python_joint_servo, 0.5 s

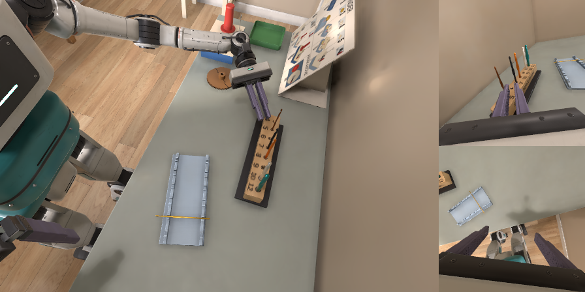R joints 118 67 -84 137 -60 97 -75, 280 -221 254, 4 9 -99, -52 -85 -10, 128. L joints 40 43 -24 56 -61 69 90, 630 292 103, 48 -82 -32, -88 -47 -11, 14. Torso joints 344. Base. Camera 542 -174 678, -4 49 -87, 98 20 7
right.servo_j([2.059, 1.171, -1.474, 2.385, -1.044, 1.693, -1.314])
right.gripper.move(0.128)
left.servo_j([0.698, 0.755, -0.426, 0.969, -1.072, 1.202, 1.574])
left.gripper.move(0.014)
torso.move(0.344)
base.move(0.000, 0.000, 0.000)

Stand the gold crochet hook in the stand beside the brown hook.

right.servo_j([2.060, 1.170, -1.473, 2.384, -1.043, 1.694, -1.314])
left.servo_j([0.777, 0.772, -0.532, 1.189, -1.261, 1.260, 1.580])
